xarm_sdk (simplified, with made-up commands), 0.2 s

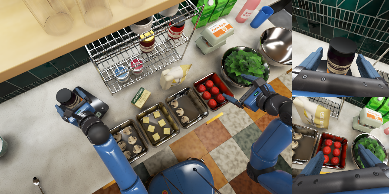R 546 -265 200, 70 -2 -71, 38 -83 40, 94. L 771 391 155, 88 40 -26, 41 -91 0, 94. Camera 465 171 777, 29 -13 -95, -38 -92 1
right.set_servo_cartesian([546.5, -265.5, 200.3, 150.4, -35.3, 42.6])
right.set_gripper_position(850)
left.set_servo_cartesian([771.5, 390.8, 154.7, 179.8, -75.1, 24.3])
left.set_gripper_position(848)

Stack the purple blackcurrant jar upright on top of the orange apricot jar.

right.set_servo_cartesian([546.0, -265.8, 200.7, 150.4, -35.3, 42.6])
left.set_servo_cartesian([753.8, 382.5, 165.3, 179.6, -75.2, 24.5])
